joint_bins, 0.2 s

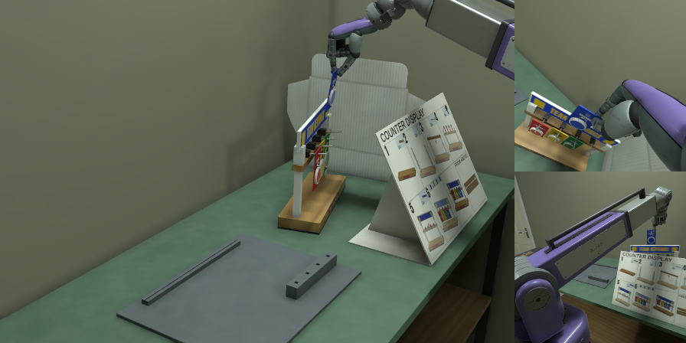R joints 20 105 150 25 -68 -32, 750 -161 350, 11 8 -99, 98 18 13, 0, tips 16 43 122, 17 57 121, 6 35 77, -8 29 69, -17 31 60. Torso joints 694. Base. Camera 79 1247 697, 50 -79 -36, -84 -54 2

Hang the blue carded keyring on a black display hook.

142 120 131 142 130 106 0 128 128 128 128 128 128 128 128 128 128 128 128 128 128 128 128 128 128 128
